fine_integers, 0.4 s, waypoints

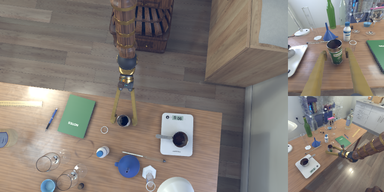R 999 42 51, 87 3 -50, 4 -100 0, 89. Camera 1014 149 1025, -16 -2 -99, -14 99 0
99892,4243,5125,-27032,-606,-15660,8856

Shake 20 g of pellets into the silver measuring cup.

95888,4040,7815,-27029,-603,-15653,12856
